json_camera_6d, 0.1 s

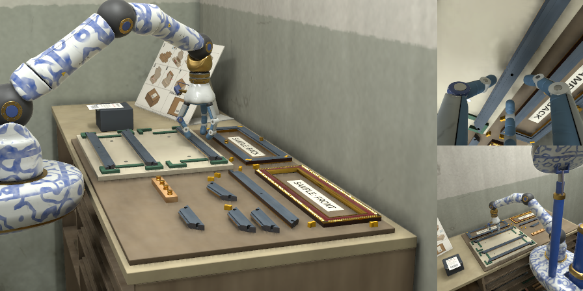R -54 -37 2116, 0 97 25, 95 -7 29, 54, tips 0 -35 147, 30 18 147, -31 18 147. Base. Camera 554, 0 -97 -25
{"arm": {"position": [-0.054, -0.037, 2.116], "rotation": [-0.299, -0.241, 0.923, 0.954, -0.073, 0.290], "gripper": 0.054, "thumb": [0.000, -0.035, 0.147], "index": [0.030, 0.018, 0.147], "middle": [-0.031, 0.018, 0.147]}, "base": [0.000, 0.000, 0.000]}

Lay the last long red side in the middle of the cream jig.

{"arm": {"position": [-0.035, -0.026, 2.068], "rotation": [-0.299, -0.241, 0.923, 0.954, -0.072, 0.290], "gripper": 0.055, "thumb": [0.000, -0.035, 0.147], "index": [0.030, 0.018, 0.147], "middle": [-0.031, 0.018, 0.147]}, "base": [0.000, 0.000, 0.000]}
